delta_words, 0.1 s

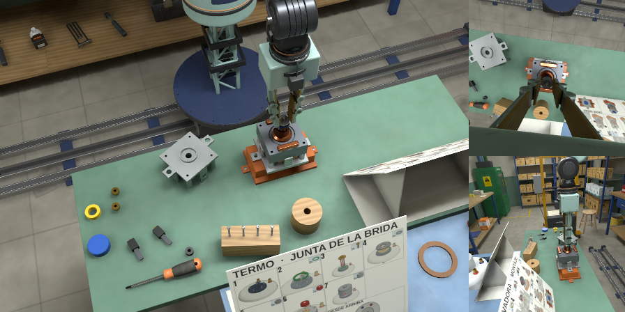R 97 1064 794, 0 100 0, 96 0 29, 32. Base. Camera 1286, -2 85 53, 100 3 0

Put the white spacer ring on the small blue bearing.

R down 6 tipaway 0 close 5 B500500500
